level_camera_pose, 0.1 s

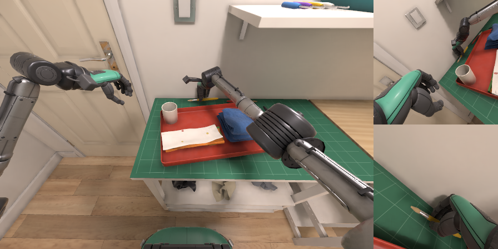R 78 424 601, 0 100 4, -7 -4 100, 9, tips 15 34 125, 21 58 126, 3 60 125, -13 64 122, -28 55 110. L -230 269 389, 11 96 24, -40 26 -88, 27, tips 15 -26 124, 21 -68 125, 4 -68 125, -13 -68 122, -27 -70 109. Base. Head 0 36. Camera 456, 0 73 68, 100 0 0
R519606400500600504493496600009t500500500i500500500m500500500r500500500l500500500 L443567347511596524460526412027t500500500i500500500m500500500r500500500l500500500 B500500500 E500500

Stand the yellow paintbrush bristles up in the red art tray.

R519604400500600504493496600000t500509498i500495498m500497499 Li500500501
